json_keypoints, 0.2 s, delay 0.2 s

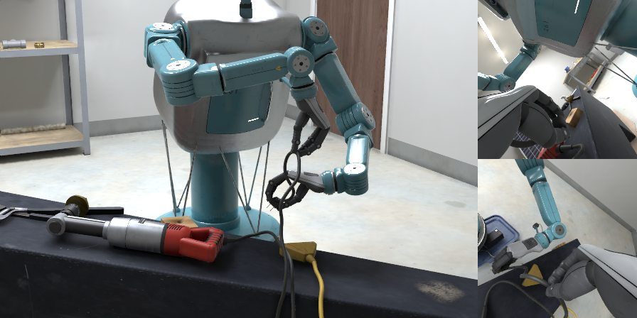R 584 -32 671, -12 -39 -91, 28 87 -41, 3, tips 13 31 126, 20 49 125, 8 50 126. L 463 -32 498, -24 -67 -71, 46 56 -69, 21, tips 15 -28 124, 21 -63 126, 4 -65 125. Camera 1961 -900 1101, -86 43 -27, 45 89 0
{"right": {"points": [598.8, 14.7, 781.1, 581.1, -41.8, 676.1, 587.4, -22.1, 666.9], "thumb": [12.9, 31.5, 126.0], "index": [19.9, 48.6, 124.9], "middle": [8.2, 49.7, 126.3]}, "left": {"points": [492.0, 48.1, 583.1, 472.4, -20.3, 484.3, 453.5, -43.4, 512.5], "thumb": [15.2, -28.1, 124.1], "index": [20.7, -63.3, 125.7], "middle": [4.3, -65.2, 124.9]}}

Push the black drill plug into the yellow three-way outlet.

{"right": {"points": [598.9, 19.2, 777.1, 582.9, -36.5, 671.5, 588.0, -18.9, 663.4], "thumb": [18.5, 65.7, 111.9], "index": [19.4, 32.2, 116.8], "middle": [4.7, 39.2, 120.3]}, "left": {"points": [480.0, 49.7, 586.5, 471.2, -20.1, 488.4, 457.4, -35.7, 504.2], "thumb": [18.9, -60.7, 110.6], "index": [20.0, -41.0, 116.6], "middle": [4.9, -54.6, 120.9]}}
